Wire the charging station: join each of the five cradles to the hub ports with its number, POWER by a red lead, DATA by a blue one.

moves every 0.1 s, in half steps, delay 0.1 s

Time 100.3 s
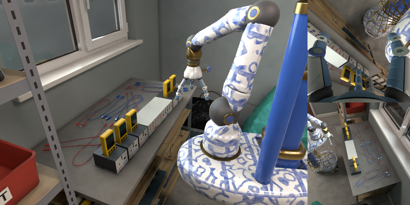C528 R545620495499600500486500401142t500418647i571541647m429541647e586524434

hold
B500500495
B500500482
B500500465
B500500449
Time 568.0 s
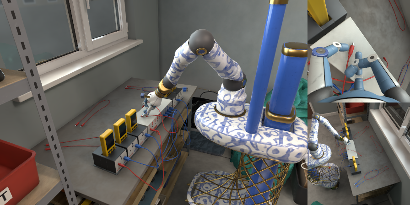C528 R482657522441579516506485599024t500465641i482490595m496502644e544549462

R500518503497486500500
R501522502
R501522502500498500500
R500516500
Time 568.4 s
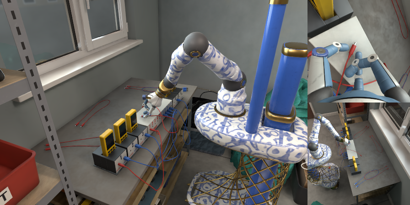C528 R482661522440579510497486599024t500465641i482490595m496502644e539553463

R500512500
Rt500500499
Rt500500499
hold
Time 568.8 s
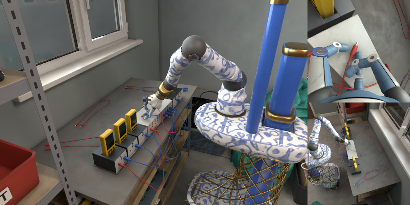C528 R482663522439579510498486599023t500466639i482490595m496502644e538554463

hold
Rm498501501
R500502500m497502502
R500500500
Rm496502503
Rm499500500
Rm498500501
hold
Rm497500501
hold
Rm496501502
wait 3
Rm499500500
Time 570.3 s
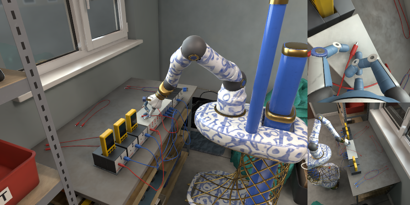C528 R482663522440579510498486599023t500466639i482490595m497502644e538554463

Rm499500501
hold
Rm498501502
R500500500m497501502
hold
R500498500m499500500
hold
Rm499500500
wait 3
Rt500502501m501500500
Rt500516502
Rt500514503
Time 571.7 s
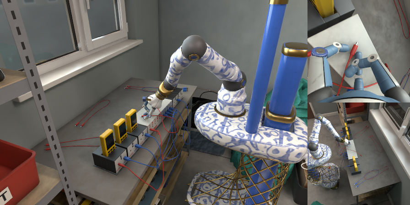C528 R482662522440579510498486599021t500470640i482490595m496502644e539554463

Rt500515502
Rt500518498
Rt500520494m499499499
Rt500524489m499495498
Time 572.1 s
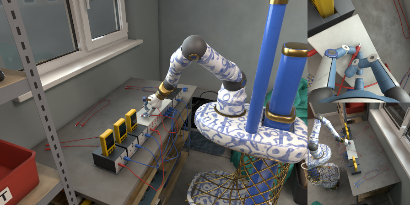C528 R482662522440579510498486599012t500488642i482490595m496508646e539554463

Rt500524486m500488496
Rt500523486m503481493
Rt500518488m509478490
Rt500513491
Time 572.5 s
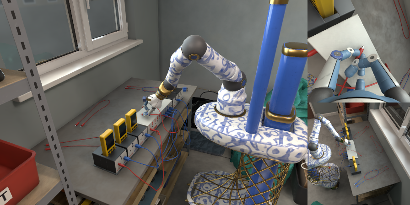C528 R482662522440579510498485599011t500495641i482490595m494514646e539554463

hold
hold
R504480499
R509458498
